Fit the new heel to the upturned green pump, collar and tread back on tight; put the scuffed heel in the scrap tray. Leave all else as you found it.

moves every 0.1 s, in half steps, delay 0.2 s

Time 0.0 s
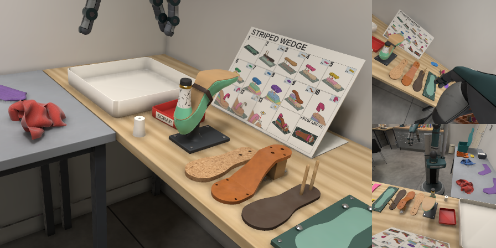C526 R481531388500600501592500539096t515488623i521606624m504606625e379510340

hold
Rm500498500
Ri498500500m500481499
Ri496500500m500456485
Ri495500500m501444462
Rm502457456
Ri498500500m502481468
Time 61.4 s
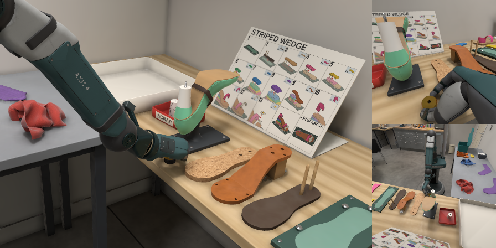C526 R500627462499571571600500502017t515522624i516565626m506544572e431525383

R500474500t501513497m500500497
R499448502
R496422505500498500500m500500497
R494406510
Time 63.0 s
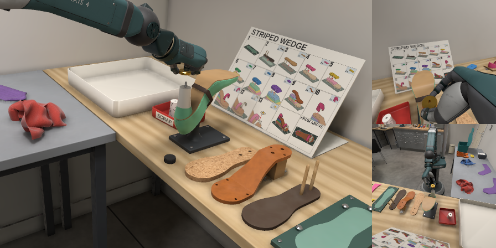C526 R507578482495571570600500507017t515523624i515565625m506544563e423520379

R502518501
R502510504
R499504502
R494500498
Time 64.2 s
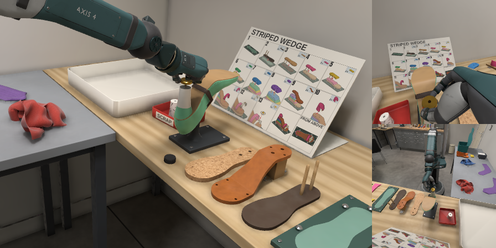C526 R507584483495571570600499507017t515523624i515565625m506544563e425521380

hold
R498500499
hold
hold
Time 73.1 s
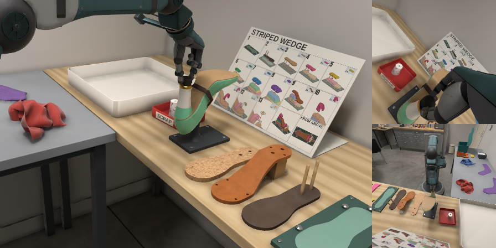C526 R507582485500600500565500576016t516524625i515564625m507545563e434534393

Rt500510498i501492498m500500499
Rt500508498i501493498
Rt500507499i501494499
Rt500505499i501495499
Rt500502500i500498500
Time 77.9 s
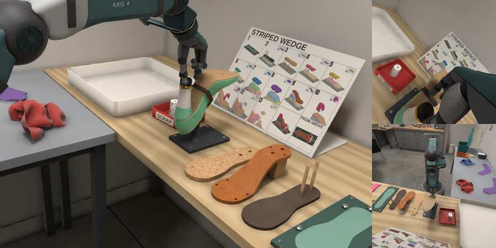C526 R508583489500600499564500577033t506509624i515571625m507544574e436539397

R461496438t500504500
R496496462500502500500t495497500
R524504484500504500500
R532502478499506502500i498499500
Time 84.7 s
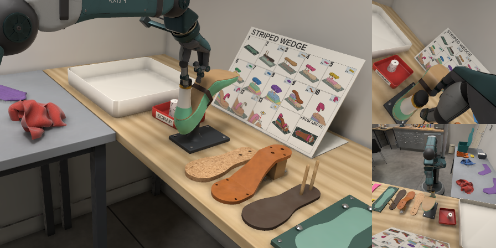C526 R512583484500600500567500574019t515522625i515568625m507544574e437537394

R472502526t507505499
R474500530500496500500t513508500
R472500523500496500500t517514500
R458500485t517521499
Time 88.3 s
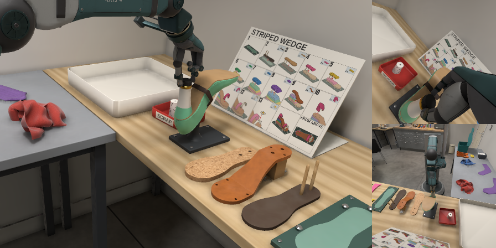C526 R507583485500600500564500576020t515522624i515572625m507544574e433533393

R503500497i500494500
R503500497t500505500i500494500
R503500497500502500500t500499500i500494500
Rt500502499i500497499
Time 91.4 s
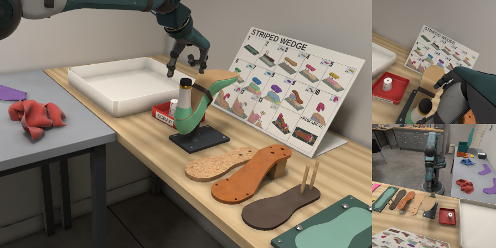C526 R506576483487596524588500547051t515502624i515592626m506543573e431528388

R472490462522524508500
R470492461523524507500
R469492460525522508500
R468492457526522507500
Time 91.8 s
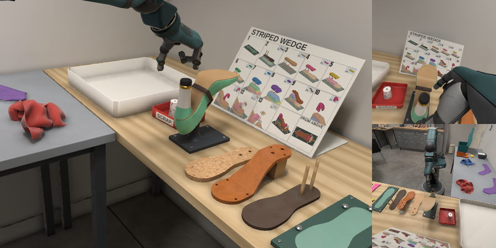C526 R500572476487590542595499530051t515502624i515592626m506543574e422519378

R467492456525520505500
R466490457523516504500
R470490461519512503500
R476494469513508503500
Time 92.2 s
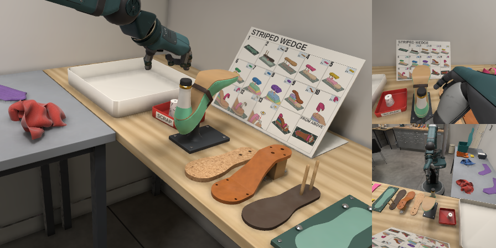C526 R494570468492579560599499515051t515502624i515592626m506543574e412513367

R487498484506504502500
hold
hold
hold
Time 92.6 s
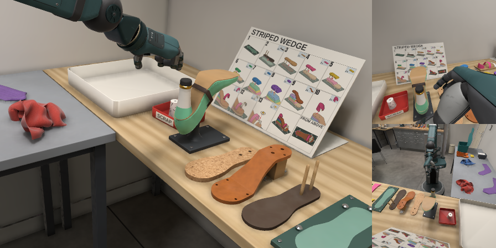C526 R489569463494574567600500509051t515502624i515592626m506543574e406510360

hold
hold
hold
hold
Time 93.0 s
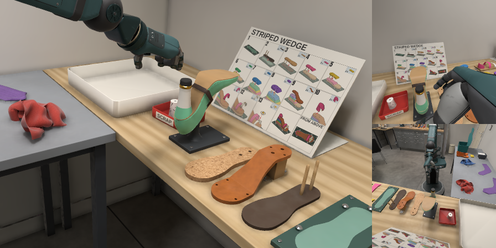C526 R490569463494574567600500510051t515502624i515592626m506543574e406510360

hold
hold
hold
hold
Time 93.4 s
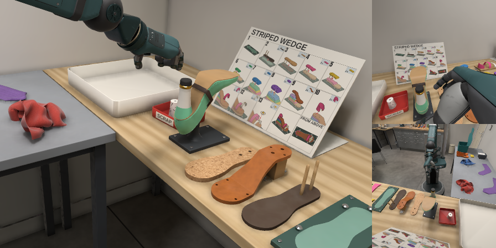C526 R490569463494574567600500510051t515502624i515592626m506543574e406510360

done
